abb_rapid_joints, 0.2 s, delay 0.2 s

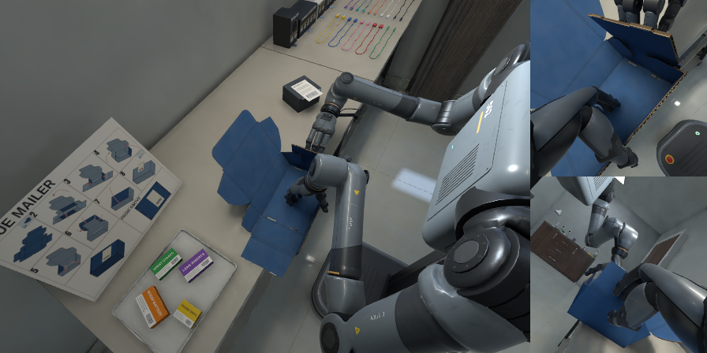R joints 1 29 -5 103 107 -86 -79, 419 -120 883, -5 65 -75, -6 75 66, 29, tips 17 24 124, 26 69 125, 6 69 125, -15 70 121. L joints 13 30 -57 125 14 -97 58, 364 38 838, -36 7 -93, -92 14 37, 89, tips 17 4 123, 29 -101 125, 6 -102 124, -18 -103 121. Torso joints 695. Base. Camera 269 418 1565, 31 -45 -84, -85 -52 -4
T_ROB_R: MoveAbsJ [1.1,29.5,-5.0,102.9,107.1,-85.8,-78.8], vmax, fine, tool0;
T_ROB_R: g_MoveTo 28.5;
T_ROB_R: Set_thumb [16.9,24.3,123.8];
T_ROB_R: Set_index [25.6,69.3,124.6];
T_ROB_R: Set_middle [5.6,69.4,125.0];
T_ROB_R: Set_ring [-14.6,70.0,120.8];
T_ROB_L: MoveAbsJ [13.4,29.7,-56.9,124.5,14.4,-96.8,57.7], vmax, fine, tool0;
T_ROB_L: g_MoveTo 89.4;
T_ROB_L: Set_thumb [17.1,4.2,123.0];
T_ROB_L: Set_index [28.6,-101.1,125.1];
T_ROB_L: Set_middle [5.6,-102.3,124.3];
T_ROB_L: Set_ring [-17.6,-102.9,120.9];
Set_torso [695.2];
Set_base [0.0,0.0,0.0];

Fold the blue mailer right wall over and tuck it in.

T_ROB_R: MoveAbsJ [1.7,26.7,-7.3,101.8,106.1,-83.9,-79.4], vmax, fine, tool0;
T_ROB_R: g_MoveTo 29.7;
T_ROB_R: Set_thumb [17.0,24.1,123.8];
T_ROB_R: Set_index [25.5,70.8,125.4];
T_ROB_R: Set_ring [-15.1,69.8,120.9];
T_ROB_L: MoveAbsJ [14.1,28.8,-55.7,121.6,18.5,-96.7,56.0], vmax, fine, tool0;
T_ROB_L: g_MoveTo 91.1;
T_ROB_L: Set_thumb [16.8,3.4,124.5];
T_ROB_L: Set_index [28.6,-101.1,124.1];
T_ROB_L: Set_middle [5.6,-109.2,124.2];
T_ROB_L: Set_ring [-17.6,-98.9,120.9];
Set_torso [694.0];
